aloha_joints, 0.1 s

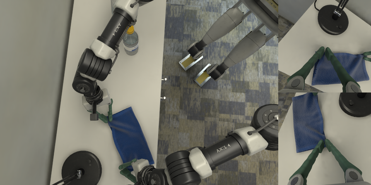R joints 129 7 -120 35 -41 43 73, 842 -96 24, 20 51 -84, 93 -37 0, 3. L joints 128 -2 -124 23 -41 31 116, 919 109 49, 47 -31 -83, -40 -91 11, 3. Torso joints 366. Camera 741 -12 859, -9 -10 -99, -76 65 1
[2.235, -0.033, -2.157, 0.397, -0.709, 0.544, 2.022, 0.03, 2.244, 0.114, -2.089, 0.615, -0.723, 0.746, 1.270, 0.02, 0.366]

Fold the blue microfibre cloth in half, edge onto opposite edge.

[2.218, -0.035, -2.169, 0.371, -0.697, 0.562, 2.026, 0.04, 2.244, 0.114, -2.090, 0.615, -0.723, 0.747, 1.269, 0.05, 0.366]
